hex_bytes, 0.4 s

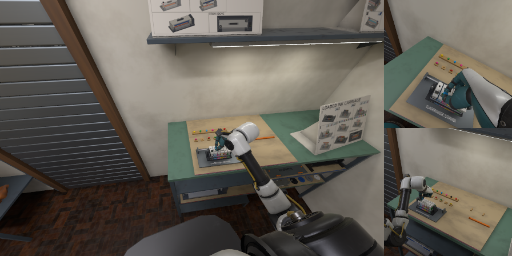R 135 550 423, -24 96 -12, -15 9 99, 0, tips 15 38 124, 17 55 125, 7 45 66, -10 42 59, -22 41 54. Base. Camera 665, 0 69 72, 100 0 0

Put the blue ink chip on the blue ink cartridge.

7EE8028697E780A860FFF800800800800800800800800800800800800800800800800800800
